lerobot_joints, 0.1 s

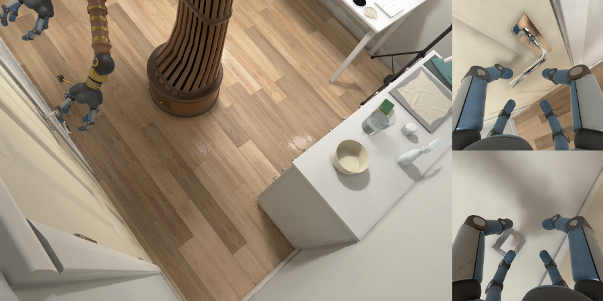R joints 23 95 -107 100 33 -69 7, 876 -4 1167, 82 0 -58, 0 100 0, 90, tips 0 -55 179, 54 0 178, 0 54 178, -54 0 178. L joints -32 83 109 91 -34 -51 6, 904 397 1026, 71 11 -69, 7 -99 -8, 90, tips 0 55 179, 55 0 179, 0 -55 179, -55 0 179. Torso joints 453. Camera 927 1149 2245, -35 -20 -92, -77 62 16
{"right_j1.pos": 22.8, "right_j2.pos": 94.8, "right_j3.pos": -106.9, "right_j4.pos": 100.4, "right_j5.pos": 33.3, "right_j6.pos": -69.3, "right_j7.pos": 7.1, "right_grip.pos": 46, "right_thumb_x.pos": 0.0, "right_thumb_y.pos": -55.1, "right_thumb_z.pos": 178.8, "right_index_x.pos": 54.3, "right_index_y.pos": 0.0, "right_index_z.pos": 178.4, "right_middle_x.pos": 0.0, "right_middle_y.pos": 54.3, "right_middle_z.pos": 178.4, "right_ring_x.pos": -54.3, "right_ring_y.pos": 0.0, "right_ring_z.pos": 178.4, "left_j1.pos": -31.6, "left_j2.pos": 82.8, "left_j3.pos": 108.7, "left_j4.pos": 91.1, "left_j5.pos": -33.6, "left_j6.pos": -51.3, "left_j7.pos": 5.9, "left_grip.pos": 46, "left_thumb_x.pos": 0.0, "left_thumb_y.pos": 54.6, "left_thumb_z.pos": 178.6, "left_index_x.pos": 54.7, "left_index_y.pos": 0.0, "left_index_z.pos": 178.6, "left_middle_x.pos": 0.0, "left_middle_y.pos": -54.7, "left_middle_z.pos": 178.5, "left_ring_x.pos": -54.7, "left_ring_y.pos": 0.0, "left_ring_z.pos": 178.5, "t1.pos": 453.4}

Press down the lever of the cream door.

{"right_j1.pos": 22.7, "right_j2.pos": 94.8, "right_j3.pos": -106.9, "right_j4.pos": 100.3, "right_j5.pos": 33.4, "right_j6.pos": -69.3, "right_j7.pos": 7.1, "right_grip.pos": 46, "right_thumb_x.pos": 0.0, "right_thumb_y.pos": -54.7, "right_thumb_z.pos": 178.2, "right_index_x.pos": 54.7, "right_index_y.pos": 0.0, "right_index_z.pos": 178.5, "right_middle_x.pos": 0.0, "right_middle_y.pos": 54.7, "right_middle_z.pos": 178.5, "right_ring_x.pos": -54.7, "right_ring_y.pos": 0.0, "right_ring_z.pos": 178.5, "left_j1.pos": -30.3, "left_j2.pos": 81.5, "left_j3.pos": 108.9, "left_j4.pos": 87.4, "left_j5.pos": -33.5, "left_j6.pos": -49.3, "left_j7.pos": 6.9, "left_grip.pos": 46, "left_thumb_x.pos": 0.0, "left_thumb_y.pos": 54.4, "left_thumb_z.pos": 178.5, "left_index_x.pos": 54.3, "left_index_y.pos": 0.0, "left_index_z.pos": 179.1, "left_middle_x.pos": 0.0, "left_middle_y.pos": -54.3, "left_middle_z.pos": 179.1, "left_ring_x.pos": -54.3, "left_ring_y.pos": 0.0, "left_ring_z.pos": 179.1, "t1.pos": 453.3}
